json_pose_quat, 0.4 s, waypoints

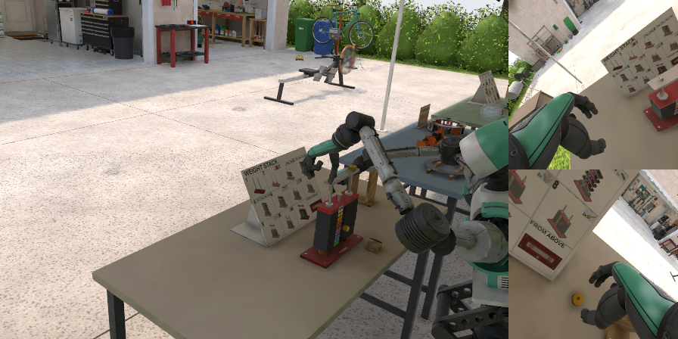R 627 -401 70, 0 0 -100, 97 -26 1, 50, tips 14 15 124, 24 80 125, 7 79 126, -10 40 66, -21 39 60. L 560 218 382, 0 -1 -100, -98 18 -1, 48, tips 15 -15 124, 24 -78 126, 6 -78 125, -10 -41 66, -21 -39 60. Base. Camera 230 1488 907, 37 -85 -37, -91 -41 5
{"right": {"position": [0.627, -0.401, 0.070], "rotation": [0.003, 0.793, 0.610, 0.000], "gripper": 0.050, "thumb": [0.014, 0.015, 0.124], "index": [0.024, 0.080, 0.125], "middle": [0.007, 0.079, 0.126], "ring": [-0.010, 0.040, 0.066], "little": [-0.021, 0.039, 0.060]}, "left": {"position": [0.560, 0.218, 0.382], "rotation": [0.000, -0.638, 0.770, -0.003], "gripper": 0.048, "thumb": [0.015, -0.015, 0.124], "index": [0.024, -0.078, 0.126], "middle": [0.006, -0.078, 0.125], "ring": [-0.010, -0.041, 0.066], "little": [-0.021, -0.039, 0.060]}, "base": [0.000, 0.000, 0.000]}

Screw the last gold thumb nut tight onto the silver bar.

{"right": {"position": [0.629, -0.397, 0.016], "gripper": 0.041, "thumb": [0.015, 0.018, 0.124], "index": [0.023, 0.076, 0.125], "middle": [0.007, 0.075, 0.125], "ring": [-0.010, 0.040, 0.067]}, "left": {"position": [0.560, 0.218, 0.381], "thumb": [0.015, -0.015, 0.125]}}
